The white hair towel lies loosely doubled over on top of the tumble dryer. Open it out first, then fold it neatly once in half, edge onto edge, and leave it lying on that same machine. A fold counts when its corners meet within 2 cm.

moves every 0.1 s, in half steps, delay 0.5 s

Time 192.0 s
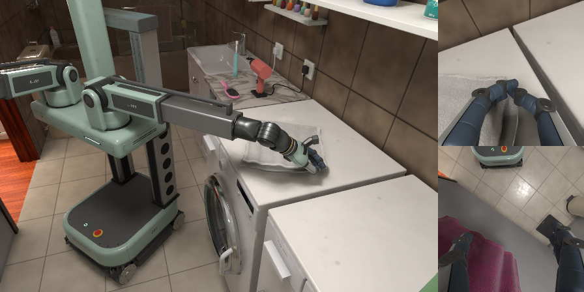C534 R291639405500600500583500444126t500425646i512574647m488574647e296583429 L586647443579560513498523403000t500501644i512504644m488488647e516611448

L525506457493522485500
L520514464495518487500
L517516469496516488500
L513518475497514490500
L511518479497510492500
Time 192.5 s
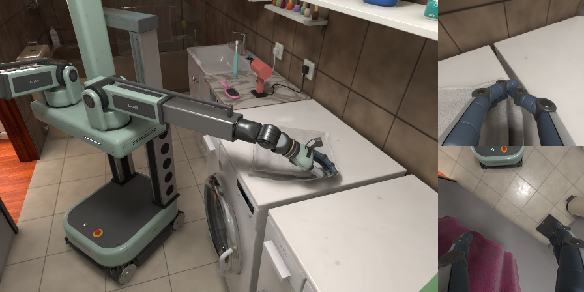C534 R291639405500600500583500444126t500425646i512574647m488574647e296583429 L592645433586550492481517403000t500501644i512504644m488488647e518614451

L508514484498508494500
L506510488
L503504495498504497500
L500500497499502498500
hold
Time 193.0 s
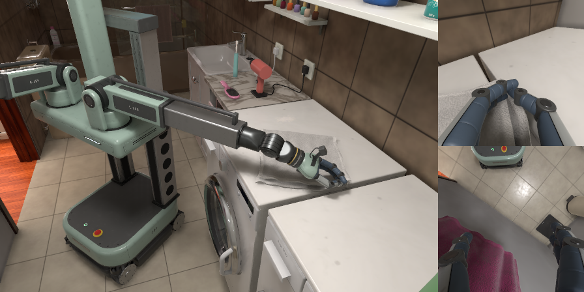C534 R291639405500600500583500444126t500425646i512574647m488574647e296583429 L597649424588541477469516406000t500502644i512504644m488488647e521623450

hold
hold
L498496501
Lt500477484i500514490m500524488
Lt500495494i500498498m500510495
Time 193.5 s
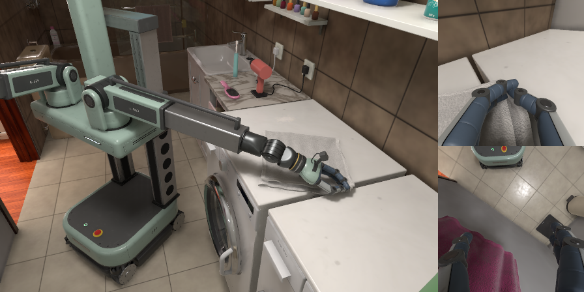C534 R291639405500600500583500444126t500425646i512574647m488574647e296583429 L599651422589538474466516407000t500502644i512504644m488488647e522625450

Lt500516501i500479502m500493499
Lt500523502i500473503m500486500
Lt500526503m500484501
Lt500517502i500485502m500489501
Lt500506500m500496500
Li500497500
Lt500498500
hold
